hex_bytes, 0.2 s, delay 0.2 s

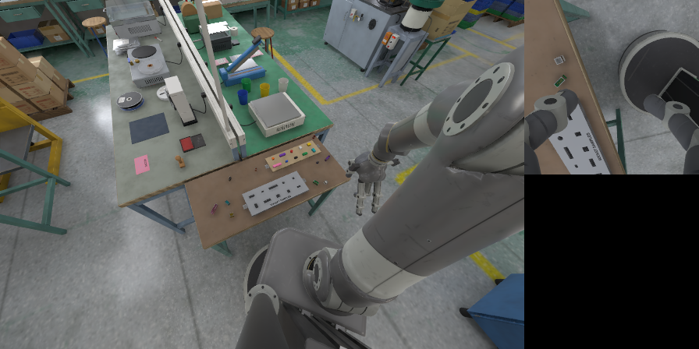R 382 652 331, 1 100 0, 10 0 -99, 70, tips 0 -48 176, 30 124 157, 0 45 178, -30 124 157. Base. Head 20 60. Camera 884, 0 87 50, 100 0 0

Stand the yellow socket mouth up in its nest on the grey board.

6F46CC82E7FF80A49689D800800800800800800800800800800800800800800800800800
